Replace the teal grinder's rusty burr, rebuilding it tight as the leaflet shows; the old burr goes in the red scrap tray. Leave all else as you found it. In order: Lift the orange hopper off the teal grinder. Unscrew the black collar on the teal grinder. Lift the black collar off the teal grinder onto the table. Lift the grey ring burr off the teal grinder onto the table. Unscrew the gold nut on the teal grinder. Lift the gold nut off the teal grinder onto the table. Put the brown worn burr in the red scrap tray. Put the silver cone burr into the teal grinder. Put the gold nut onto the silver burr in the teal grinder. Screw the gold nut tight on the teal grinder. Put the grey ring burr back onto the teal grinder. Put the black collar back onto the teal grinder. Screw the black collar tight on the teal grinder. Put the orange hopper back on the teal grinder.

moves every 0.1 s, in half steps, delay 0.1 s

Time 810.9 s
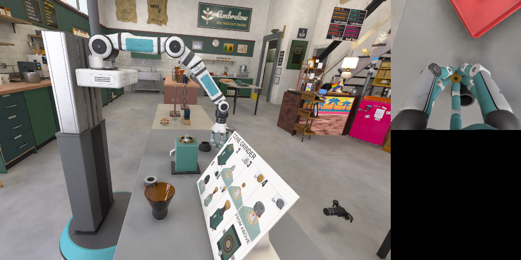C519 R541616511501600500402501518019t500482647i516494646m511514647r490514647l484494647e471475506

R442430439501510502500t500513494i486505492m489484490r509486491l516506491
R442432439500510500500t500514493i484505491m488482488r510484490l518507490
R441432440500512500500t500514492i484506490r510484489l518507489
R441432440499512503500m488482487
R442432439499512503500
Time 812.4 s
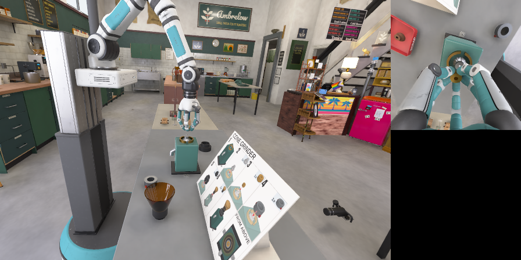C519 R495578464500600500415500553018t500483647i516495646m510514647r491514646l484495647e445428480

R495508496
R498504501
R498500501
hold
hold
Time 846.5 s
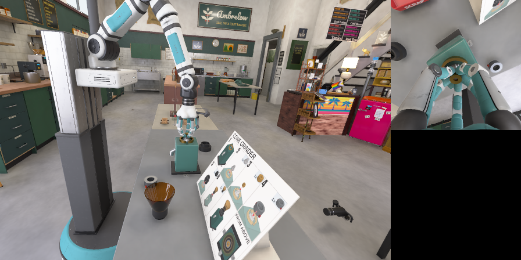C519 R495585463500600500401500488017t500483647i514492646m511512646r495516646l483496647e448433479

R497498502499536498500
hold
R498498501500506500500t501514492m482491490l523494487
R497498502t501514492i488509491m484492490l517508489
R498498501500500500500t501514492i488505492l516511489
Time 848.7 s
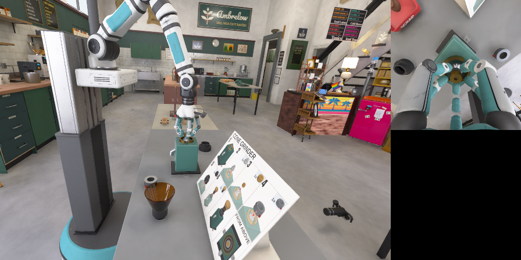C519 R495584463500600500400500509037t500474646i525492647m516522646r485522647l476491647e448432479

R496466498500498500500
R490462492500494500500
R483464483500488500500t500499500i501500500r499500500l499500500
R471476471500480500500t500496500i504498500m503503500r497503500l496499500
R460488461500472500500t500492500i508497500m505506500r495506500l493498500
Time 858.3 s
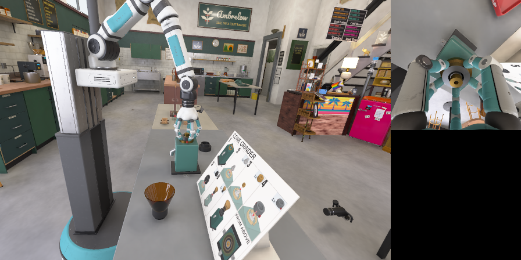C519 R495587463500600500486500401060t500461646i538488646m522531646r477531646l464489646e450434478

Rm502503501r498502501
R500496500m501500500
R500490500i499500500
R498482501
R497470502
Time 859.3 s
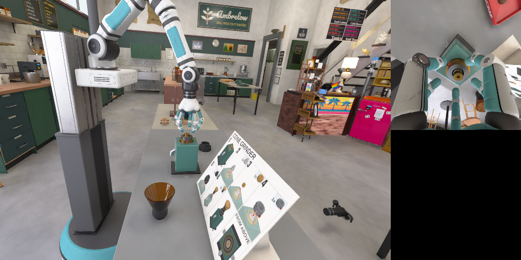C519 R497576471500600500495500400072t500456647i542486647m526536646r474535647l458487647e445427486

R530510589501468502500t500490500i509497500m505508500r494508500l491497500
R530526589501468502500t500494500
R530538585502470499500
R526552578502474499500l498499500
R523564570502478499500
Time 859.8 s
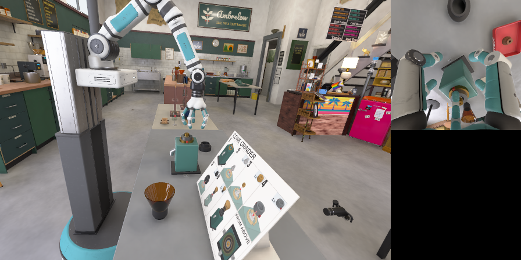C519 R506582494500600500523500403093t500445647i551483647m532544646r468544647l449484647e453434498

R520572560502480499500i501500500
R519580551501482497500
R514582543501486497500
R512576535502488499500
R507560526500490500500
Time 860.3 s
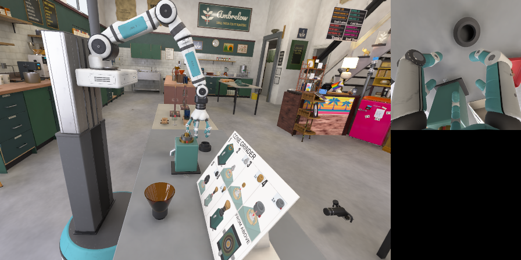C519 R512604510500600500539500408093t500445647i552483647m532544646r468544647l448483647e464453507

R505538516
R502520508502498499500
hold
hold
hold
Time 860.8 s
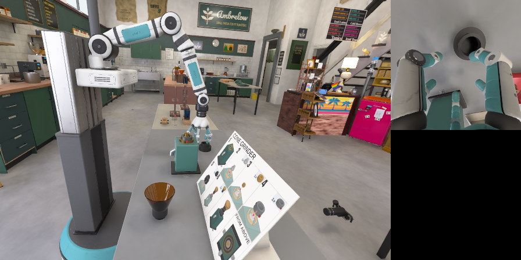C519 R513612513499600500543501410093t500445647i552483647m532544646r468544647l448483647e467458508

R497498499
R501498502
R507500508
R515502517
R527502530
R535508539
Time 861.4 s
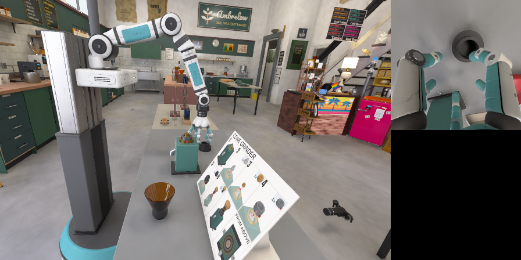C519 R516612516500600500543501410093t500445647i552483647m532544646r468544647l448483647e467460511

R535516542
R528522535
R517530520
R507536508
R502540499
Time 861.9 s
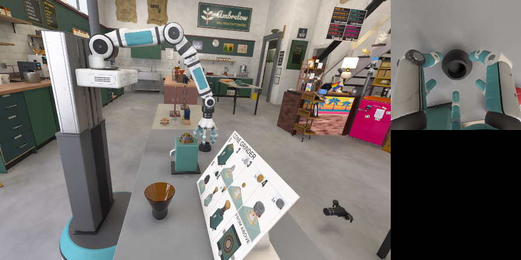C519 R523619525499600500543500410093t500445647i552483647m532544646r468544647l448483647e470471515

R499540498
R499536498
R499526498t500503500i497501500m498497500r502498500l503501500
R499516498t500505500i495502500m497496500r503496500l505501500
R496508498t500505500
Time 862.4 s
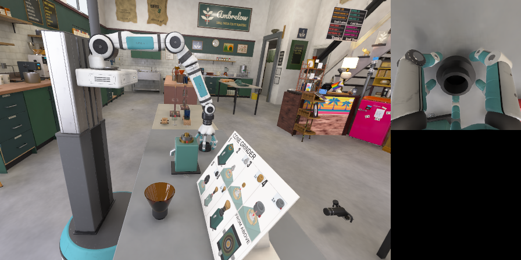C519 R524628525499600500543501410091t500447647i551483647m531543646r468543647l449484647e471479516

Rt500505500i495502500m497496500r503496500l505501500
R499500498t500505500i495501500m497496500r503496500l505502500
Rt500505500i495501500m497496500r503496500l505502500
R499498498t500505500i495502500m497496500r503496500l505502500
Rt500504499i495502499m497496499r503496499l505502499
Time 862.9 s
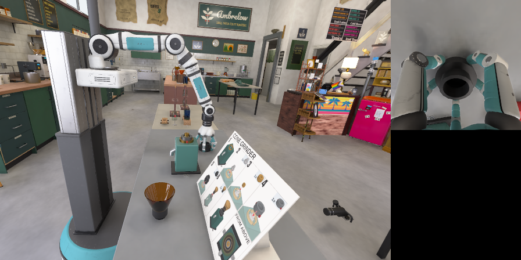C519 R524629525500600500543501410078t500454647i545486647m527539647r472538647l455486647e471480516

Rt500513496i482506494m489485495r511485495l518506494
Rt500522492i470509488m482474489r519474489l530509488
Rt500525491i466511486m480471486r521471486l534510486
hold
hold
R498496497i468510487m480472487
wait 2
R499498498
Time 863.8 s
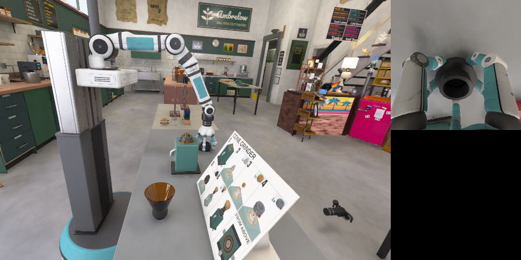C519 R524629525500600500543501410075t500455646i543486646m527537646r473537646l457487646e471479515

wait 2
R499492498
R499486498
R495472491500496500500
R490458483500490500500
R484442470500484500500
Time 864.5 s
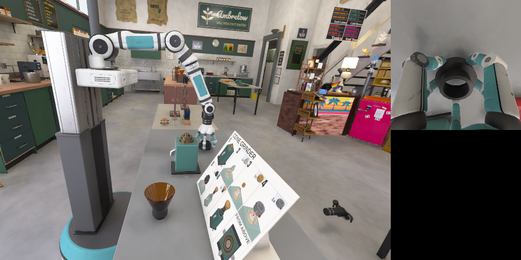C519 R523624523500600500546500411075t500455646i543486646m527537646r473537646l457487646e470474514

R479432457500478500500
R474424445500470500500
R470422439500466500500
R468420435500466500500
R468420435498468501500
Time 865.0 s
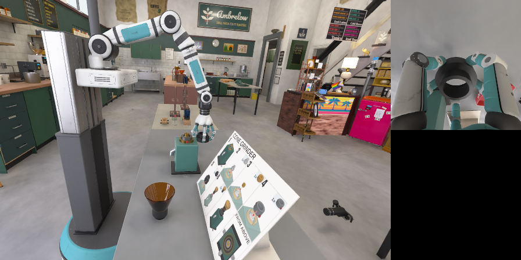C519 R516604509500600501569500427075t500455646i543486646m527537646r473537646l457487646e465453505

R470422434498468501500
R471424436500466500500
R468428435501466502500
R467432433499466503500
R468440431498466501500
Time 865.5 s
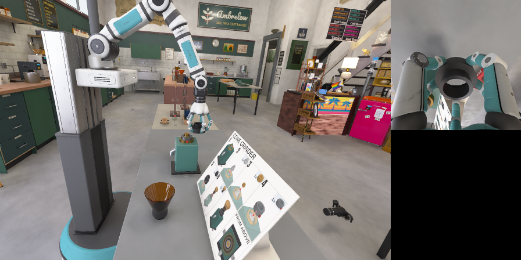C519 R508584491500600501588500452075t500455646i543486646m527537646r473537646l457487646e453435495

R467448429500466500500
R466460427500464500500i468511487m480473487l533508487
R466470427498464501500
R465482430498466501500
R468494435498468501500
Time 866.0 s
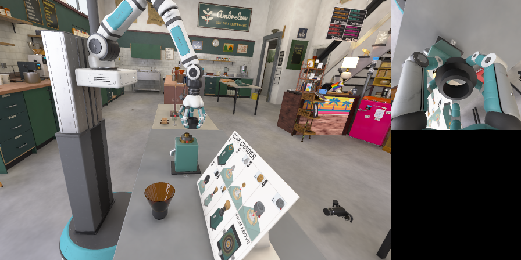C519 R499574472500600500599500484075t500455646i543487646m526537646r473537646l457486646e444426485

R475508447500474500500
R484516461500482500500
R488526477498490501500
R493532492
R497532499
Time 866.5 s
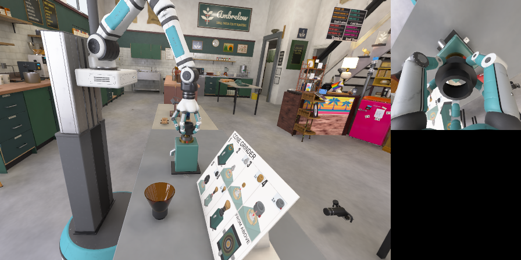C519 R495580463500600500600500499075t500455646i543487646m526537646r473537646l457486646e446429480

R497528499
R497520499
R497512499
hold
hold
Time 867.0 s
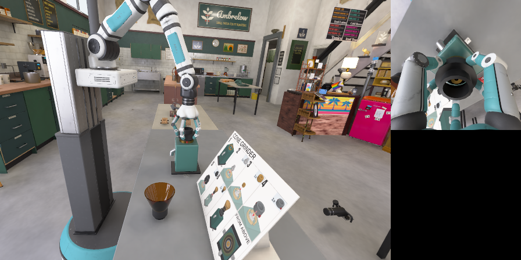C519 R495585463500600500600500499075t500455646i543487646m526537646r473537646l457486646e448433479

R498498501
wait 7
R497500502
hold
R497502502
R497504499i468509487m480472487
R497506499
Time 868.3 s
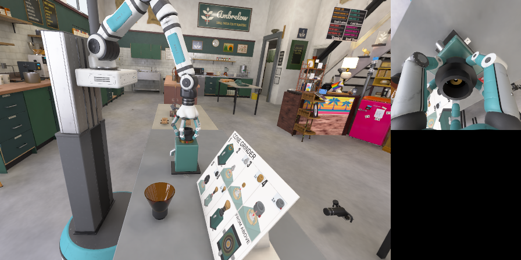C519 R494585463500600500600500499075t500455646i543487646m526537646r473537646l457486646e449433479

R497506499
R498504501
hold
hold
R499502498502522499500
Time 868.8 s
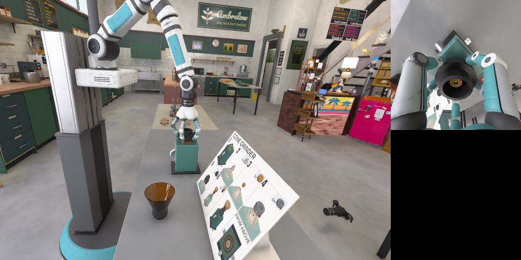C519 R494587463500600500600500499074t500455646i543486646m526537646r473537646l457486646e449434479

R499502498502548499500
R497500499500574500500
R497498499500596500500
R497498499500604500500
R497498499500606500500
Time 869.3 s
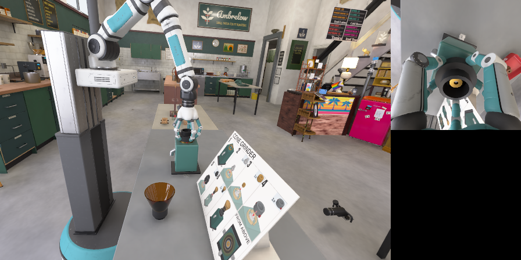C519 R495587463500600500580500440075t500455646i543486646m527537646r473537646l457486646e450434478

R499498498499606498500
R499498498499606498500
R497498499500606500500
R497498499500606500500
R497498499500606500500i469511487r519471486
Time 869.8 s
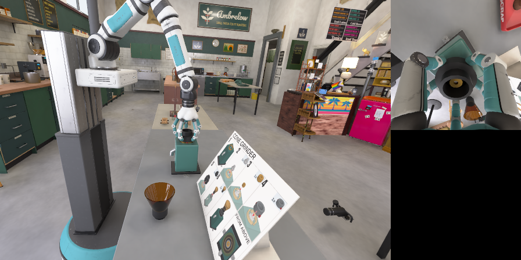C519 R495587463500600500493500400074t500455646i542486646m527537646r473537646l457486646e450434478

R497498499500606500500
R497498499500606500500
R497498499498606501500t500518494i476509492m484479491r515478491l526506491
R497498499498606501500t500506498i491503498m494493498r505492498l509502498
R497498499500602500500t500499500i500500501m501500500r500501500l500501500
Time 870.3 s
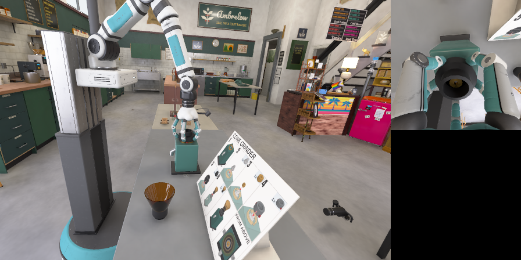C519 R495587463500600500412500452075t500455646i543486646m526537646r473537646l456486646e450434478

R497498499500584500500i501500500m501500500l499500500
R498498501500560500500m500501500r500501500
R498498501500532500500t500500499m500501500
R497498499500512500500t500498500i502500500m501502500r498502500l498499500
Rt500493500i507498500m504506500r496505500l494498500
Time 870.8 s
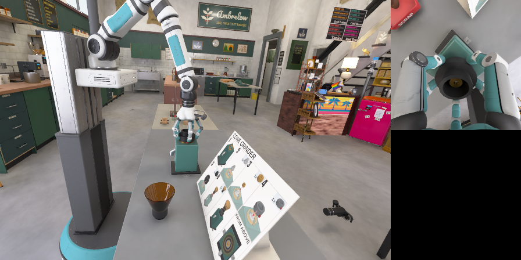C519 R495587463500600500400500508080t500452646i545485647m528539646r472539646l454486647e450434478

Rt500491501i509498500m504506500r495506500l492497500
Rt500494500i506498500r497504500l495498500
Rt500498500
R498498501500488500500
R498498501500468500500t500501500
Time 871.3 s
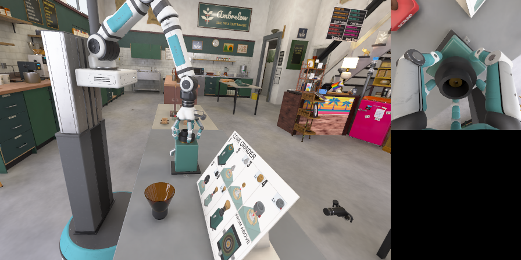C519 R495587463500600500400500507094t500444646i552483647m532544646r468544646l448483647e450434478

R497498499500442500500
R499498498500416500500
R499498498500402500500
R498498501500398500500
R498498501500396500500
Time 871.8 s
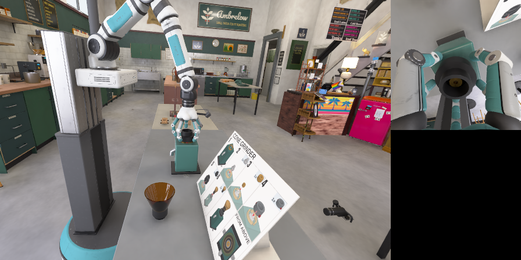C519 R495587463500600500419500442093t500445646i552483647m532544646r468544646l448483647e450434479

R497498499500396500500
R499498498500396500500
R499498498500396500500
R497498499500396500500
R497500499500396500500
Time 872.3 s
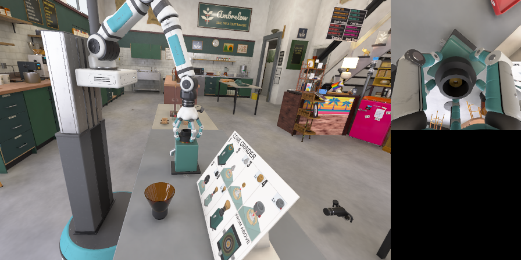C519 R495587463500600499504500400093t500445646i552483647m532544646r468544646l448483647e449434479

R498500501500396500500
R498498501500396500500
R497498499501396502500
R497498499501396502500
R499498498500396500500
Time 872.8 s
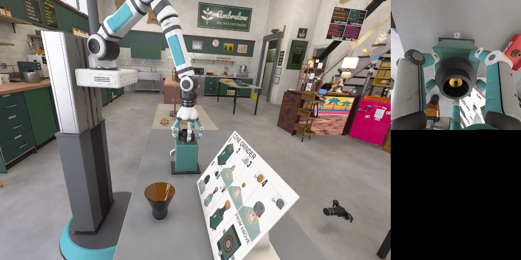C519 R494587463500600500585500448093t500445646i552483647m532544646r468544646l448483647e450434478

R500498500500396500500
R498498501500396500500
R497498499500396500500
R497498499500396500500
R497498499500396500500
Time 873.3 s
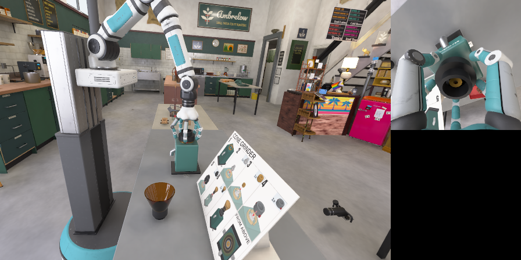C519 R495587463500600500590500543093t500445646i552483647m532544646r468544646l448483647e450434478

R498500501500396500500
R500500500500396500500
R499498498500396500500
R497498499500396500500
R497498499500396500500
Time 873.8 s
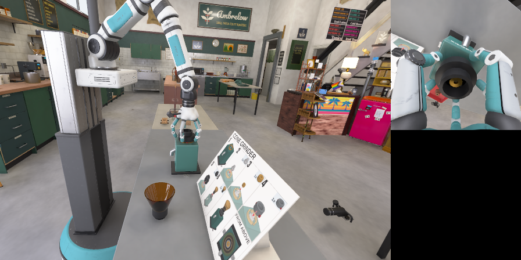C519 R495587463500600500514500599093t500445646i552483647m532544646r468544646l448483647e450434478

R498498501500396500500t500502500i498501500m499498500r501498500l502500500
R497498499500396500500t500505500i495502500m497496500r503496500l505501500
R497498499500402500500
R497498499502420499500t500505500i495502500m497496500r503496500l505502500
R500498500502446499500t500505500i495502500m497496500r503496500l505502500
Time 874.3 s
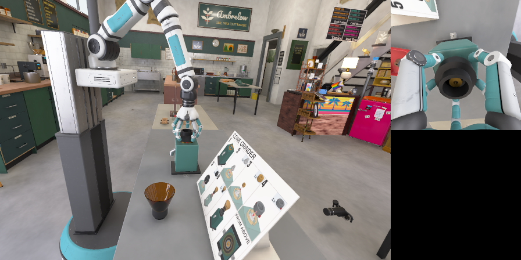C519 R495587463500600500428500570085t500449646i548484647m530541646r470541646l452484647e449434478

R499498498500494500500t500505500i495501500m497496500r503496500l505502500
R497500499500540500500t500505500i495501500m497496500r503496500l505501500
R498500501500576500500t500499500i499500500m500501500r499500500l501500500
R497498499500596500500t500509498i487505497m492489497r508489497l513504497
R497500499500604500500t500519494i474509491m484479492r515478492l525508491
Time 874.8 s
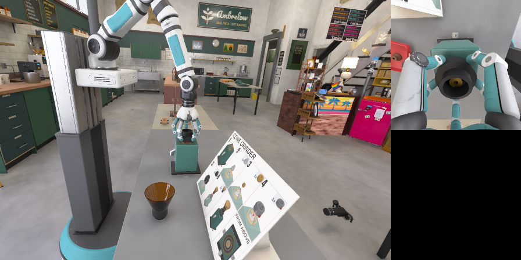C519 R495587463500600500448500585079t500453647i545485647m528539647r472539647l455485647e450434478

R498500501500604500500t500526491i466512486m479471487r521471487l534511486
R498498501500604500500
R498498501500604500500m480473487
R497498499500604500500
R497498499500604500500
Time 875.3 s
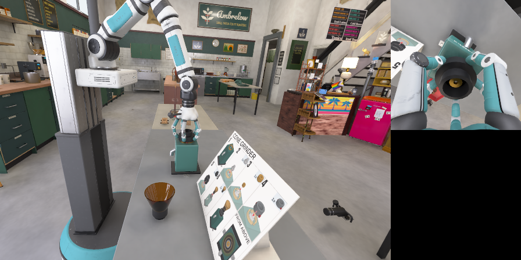C519 R495587463500600500542500591075t500455646i543486646m527537646r473537646l457486646e450434478

R498498501500604500500
R498498501500604500500
R497498499500604500500
R497498499500606500500
R497498499500606500500
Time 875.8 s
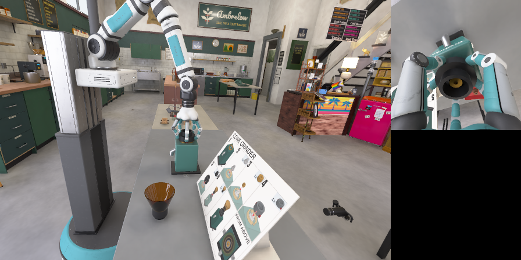C519 R495587463500600500599500515075t500455646i543486646m527537646r473537646l457486646e450434478

R497498499500604500500
R497498499500604500500
R497498499500604500500
R497498499500604500500
R497498499500604500500
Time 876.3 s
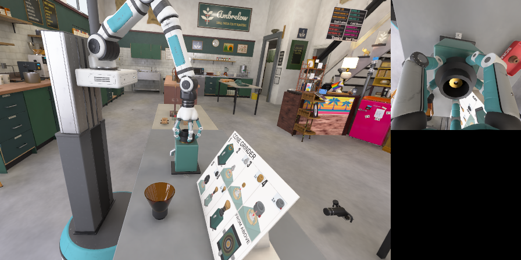C519 R495587463500600500567500426075t500455646i543486646m527537646r473537646l457486646e450434478

R497498499500604500500m479474487r521473487
R497498499500604500500
R497498499502604499500
R497498499502604499500
R497498499500604500500
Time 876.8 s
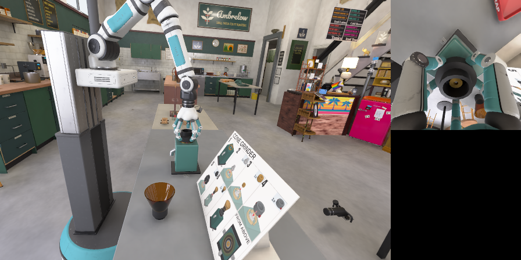C519 R495587463500600500476500403075t500455646i543486646m527537646r473537646l457486646e450434478

R497498499500604500500
R497498499500604500500t500519494i474510490m482479490r517478490l526509490
R497498499500604500500t500507499i490504498m493491498r507491498l511503498
R497498499500604500500t500499500i500500501m500500501r500500501l500500501
R497498499500588500500i501500500m500501500r500501500l499500500
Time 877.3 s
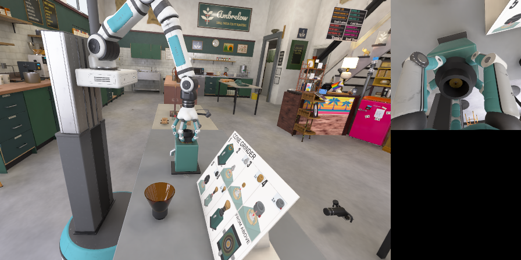C519 R495587463500600500406500467076t500454646i543485647m528537646r473537646l456486646e450434478

R497498499500566500500m500501500
R498500501499538498500t500500499i500500499r500500499l500500499
R498498501499514498500t500498500i502500500m501502500r499502500l498500500
Rt500494500i506499500m503505500r496505500l494498500
Rt500492500i509498499m505508499r495506500l493498500
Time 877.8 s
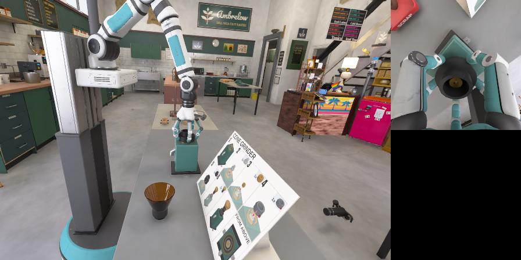C519 R495587463500600499400500508081t500451646i546484647m529539647r472539646l454485646e450434479

Rt500494500i506498500m503505500r497504500
Ri503499500
R499500498500494500500
R499500498500474500500
R497498499500450500500
